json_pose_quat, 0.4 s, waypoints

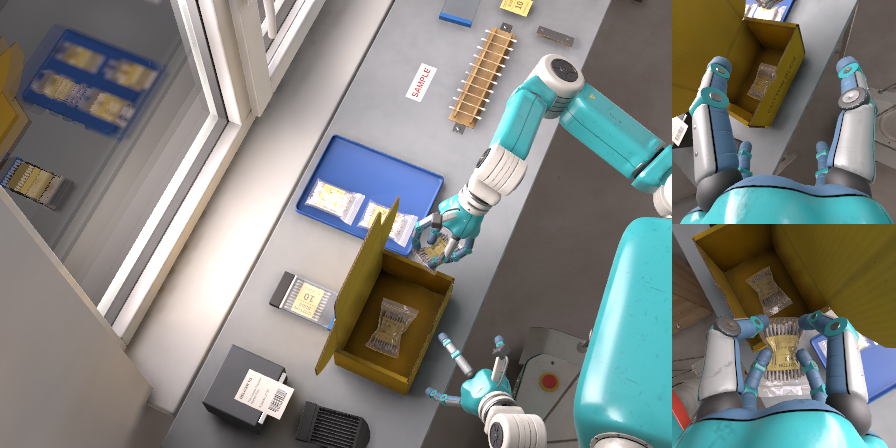R 492 -11 150, 33 52 -79, 29 -85 -43, 47, tips 0 -30 123, 30 0 123, 0 30 123, -30 0 123. L 370 177 159, 50 -55 -67, -56 -80 23, 126, tips 0 73 123, 73 0 123, 0 -73 123, -73 0 123. Base. Camera 369 661 1808, 17 -36 -92, -93 -36 -3
{"right": {"position": [0.492, -0.011, 0.150], "rotation": [0.253, -0.940, -0.101, -0.204], "gripper": 0.047, "thumb": [0.000, -0.030, 0.123], "index": [0.030, 0.000, 0.123], "middle": [0.000, 0.030, 0.123], "ring": [-0.030, 0.000, 0.123]}, "left": {"position": [0.370, 0.177, 0.159], "rotation": [0.221, 0.885, -0.230, 0.340], "gripper": 0.126, "thumb": [0.000, 0.073, 0.123], "index": [0.073, 0.000, 0.123], "middle": [0.000, -0.073, 0.123], "ring": [-0.073, 0.000, 0.123]}, "base": [0.000, 0.000, 0.000]}

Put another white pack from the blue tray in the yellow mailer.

{"right": {"position": [0.516, 0.100, 0.150], "rotation": [0.289, -0.904, -0.281, -0.146]}, "left": {"position": [0.371, 0.177, 0.159], "rotation": [0.221, 0.884, -0.231, 0.340]}}
